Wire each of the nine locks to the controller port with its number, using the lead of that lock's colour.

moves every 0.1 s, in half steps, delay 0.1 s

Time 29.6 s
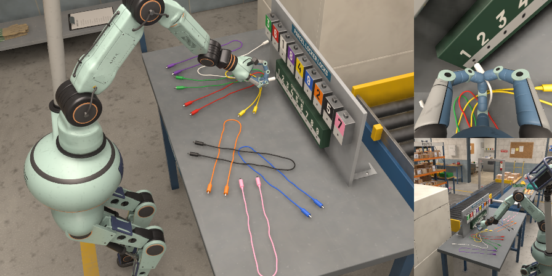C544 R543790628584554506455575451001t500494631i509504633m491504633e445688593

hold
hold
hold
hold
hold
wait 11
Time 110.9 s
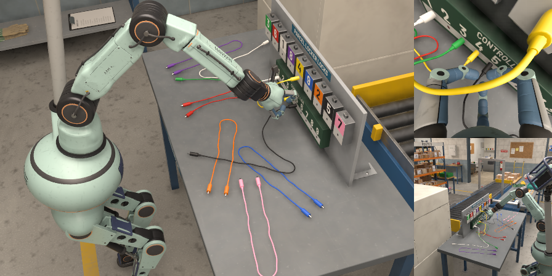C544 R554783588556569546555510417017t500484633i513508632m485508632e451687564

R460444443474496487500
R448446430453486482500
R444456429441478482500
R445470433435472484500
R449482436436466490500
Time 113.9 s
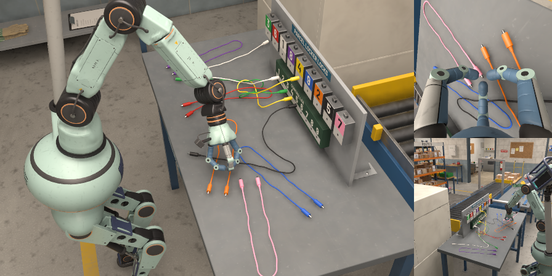C544 R504795520518582445476558578016t500483633i513508632m486508632e438676562

hold
hold
R496514482500512500500
R492528467500522500500
R494532469500524498500
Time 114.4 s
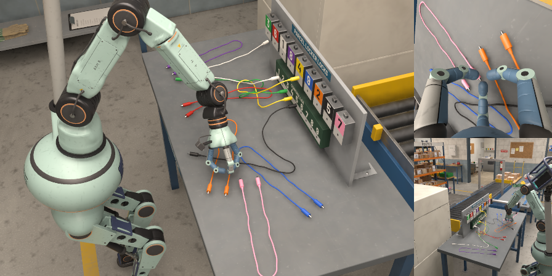C544 R503797518515582445478557579016t500483633i513508632m486508632e440678562

R497530478498522498500
R498526486498516500500
R501520492500512500500
R499512496
R500508498
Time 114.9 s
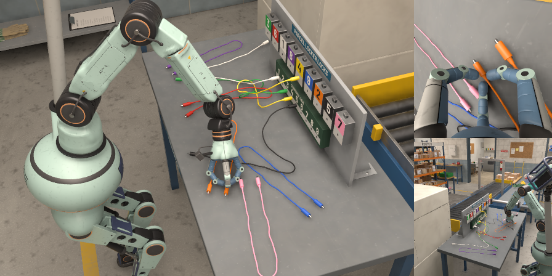C544 R502805512505582443493558581016t500483633i513508632m486508632e448684559

hold
R500504500i501501501
Rt500505500i497498501m504498501
hold
Rt500502500i496499500m504498500
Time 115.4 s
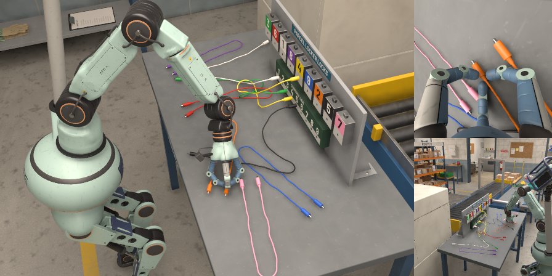C544 R502805512505582443493557582015t500484633i513507632m487507632e448684559

Rt500499500i495498500
Ri495498500m500500499
Rt500502499i498499498m503499498
Rt500505498i496498496m506498497
Ri496498496
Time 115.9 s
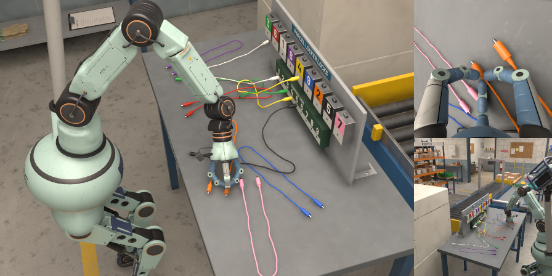C544 R502805512505582443493558582009t500485633i509505633m489505633e448684559

Rt500504498m505498497
Rm505498497
Ri495498496m505497496
Rt500502500i494497496m506497496
hold
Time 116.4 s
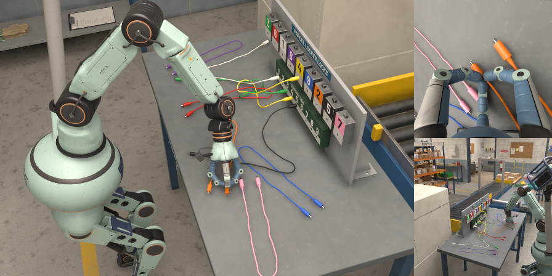C544 R502805512505582443493558581006t500489630i509505632m491505632e448684559

Rt500503500i493497495m507497495
Rt500503499i492496494m508496494
Rt500503500i491496494m509496494
Rt500503499i490496493m510496493
R500494500i489496493m511496493
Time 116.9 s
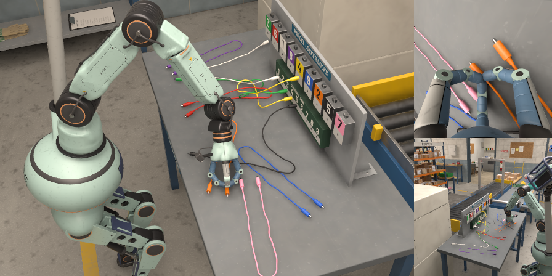C544 R502806512505582443493558582002t500492629i509503632m491503632e448685559

R499466504499500494500t500504499i488495492m512496492
R498434512498496488500i487495491m512495491
R494410531500486486500t500505498i487494490m513495490
R492402549500476486500t500506497i486494489m514494489
R493404570498462488500i485493488m515494488
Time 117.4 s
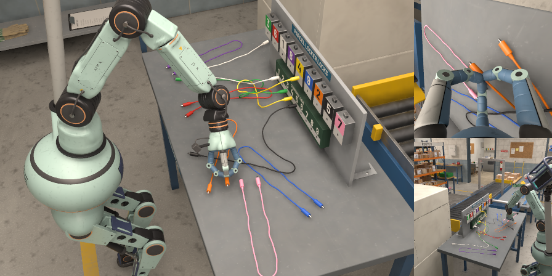C544 R502793515514581443493558581001t500492629i509503633m491503632e438676562

R497416585497450492500t500507496i484493487m516493487
R501428597495440493500
R505442602493436495500t500508495i483492486m517492486
R512458607490434497500
R519470613488434498500
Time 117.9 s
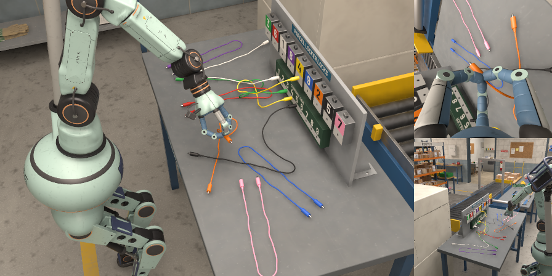C544 R502771539545576454462563568001t500493629i509503633m491503633e410664567

R525480614486434500500
R529490615484434500500
R537500616484436500500
R543510613484440500500
R547520613482444498500
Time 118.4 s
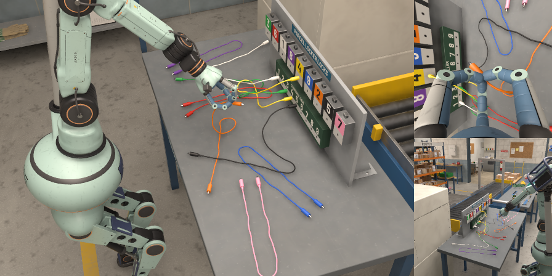C544 R510766570567571478433570525001t500493630i508503633m491503633e406663567

R551526608480448499500
R556534602482454498500
R561542599482456498500
R567548592484462498500
R568554586485468496500
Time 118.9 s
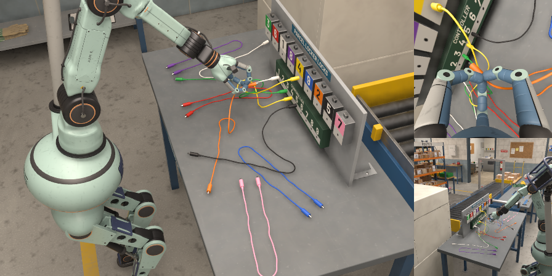C544 R524773599573569497432571480001t500493630i508503633m491503633e423669575

R566558570492480497500
R562556554496488499500
R551548534
R539540517
R523522505
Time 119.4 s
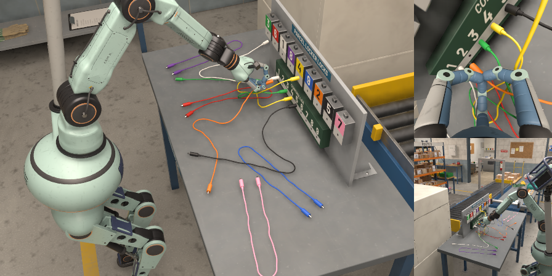C544 R540787616573568504438569463001t500493630i508503633m491503633e441682586

hold
Ri482492485
hold
hold
hold
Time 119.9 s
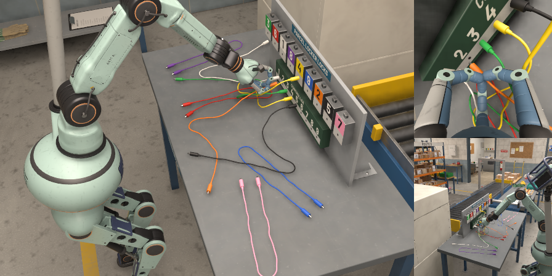C544 R543790617574567504438570463001t500493630i508503633m491503633e444685587

Rm518492485
hold
hold
Rt500508495
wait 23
R506502499497502506500
R510504499495504511500
R512502500497504510500
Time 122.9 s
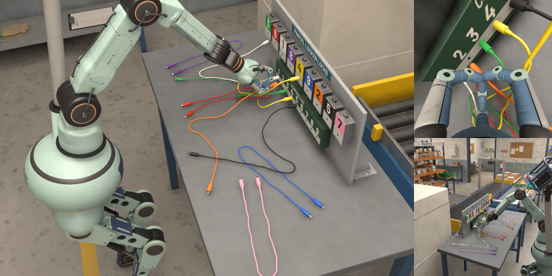C544 R544790617572569503437568463000t500493630i508503633m492503633e444685587

R510500503497502510500
R508500503
R506500503
R508500503
R511500505
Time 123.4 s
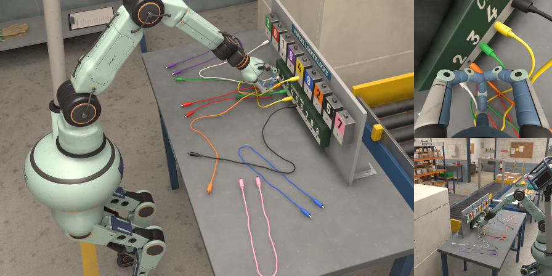C544 R546791617567574500431563463000t500493630i508503633m492503633e446687588

R515500504
R517498506502500498500i482491485
R521498507501498496500t500508495
R523498507501498494500
R523500507
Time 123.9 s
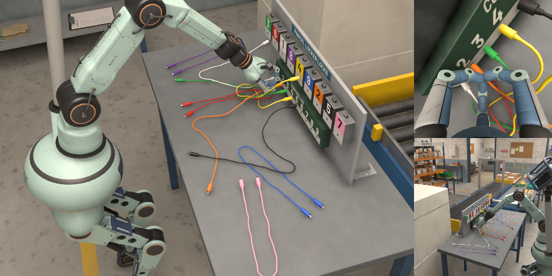C544 R549790618568573501432563463000t500494630i508504634m492504633e447689588

R523500507
R523502507m518489485
hold
hold
R508502503500500500500t500504497i483488487m517489487
R498502498500500502500t500498500i491493493m509493493
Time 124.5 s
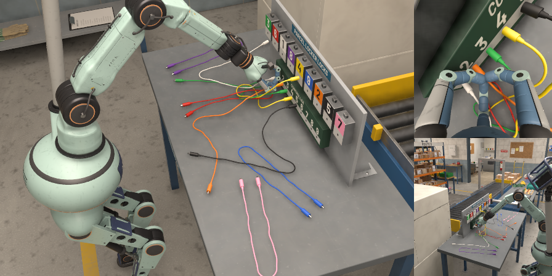C544 R549790618569572501433564463001t500496629i508507633m491507633e447689588

R496500499t500490503i502499498m498500498
R498496500t500489503i506503499m495503499
R496486499t500490503i507504500m494504500
R490478497500498498500m494504500
R481470494t500498500i502501500m497502500
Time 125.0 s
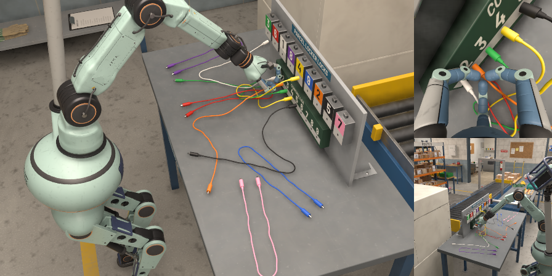C544 R549789618568573501432564463013t500485632i513507632m488507632e446687588

R471464494m499500500
R456462500502498502500t500501500i499500500m501499500
R443468514503496504500
R438474549505490505500
R437482587507486509500
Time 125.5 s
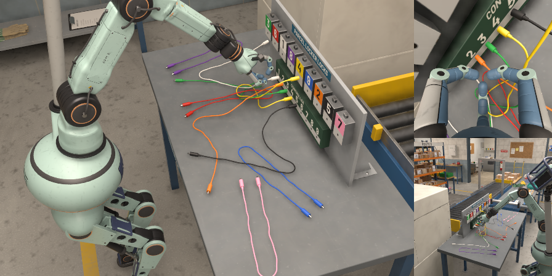C544 R539780618568573504433564462017t500484633i514508633m486508632e437679584

R446494610507484509500
R457502619507484509500
R469508621507486509500
R478510622507486507500
R484516623507488505500
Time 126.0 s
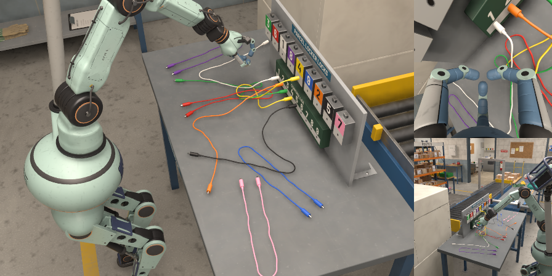C544 R526778647561577517434562457016t500484633i514508633m486508632e433679592

R488518627507488505500
R497522628507490505500
R506526622509492505500
R518534621510494503500
R529538613510496501500
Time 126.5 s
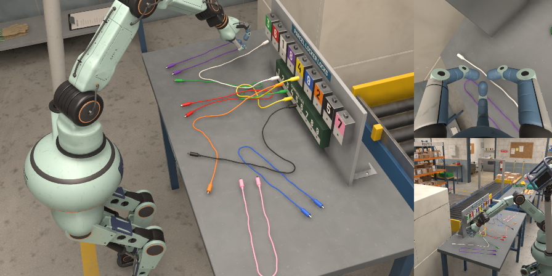C544 R524785685554579528435560455016t500484633i514508633m486508632e441697612

R543542597510500499500
R556544573510502497500
R556538545509504495500
R549530520507504495500
R531516506505502495500
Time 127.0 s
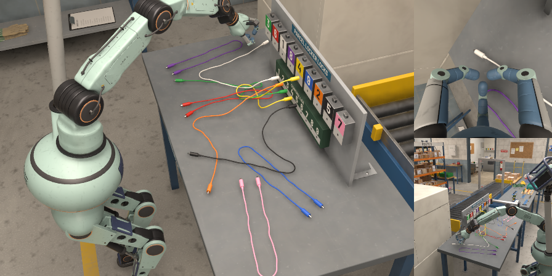C544 R534794705554577533435564459016t500484633i514508633m486508632e447717622

hold
hold
hold
R519514504
R535526507500502500500
